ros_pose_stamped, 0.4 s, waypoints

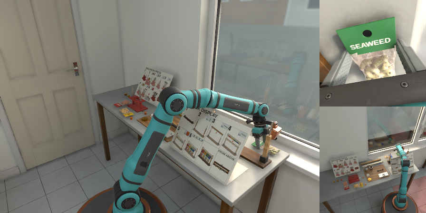R 890 -72 18, 9 -24 -97, 93 38 -1, 73. Base. Camera -15 -894 779, 28 86 -42, 95 -31 -2
pose: {position: {x: 0.8904, y: -0.0717, z: 0.0180}, orientation: {x: 0.553, y: 0.823, z: -0.075, w: 0.107}}
gripper: {position: 0.0729}
base: {forward: 0.0000, left: 0.0000, turn_left: 0.000}

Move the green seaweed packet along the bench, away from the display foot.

pose: {position: {x: 0.8490, y: 0.0286, z: 0.1324}, orientation: {x: 0.430, y: 0.890, z: -0.033, w: 0.150}}
gripper: {position: 0.0660}
base: {forward: 0.0001, left: -0.0002, turn_left: 0.000}
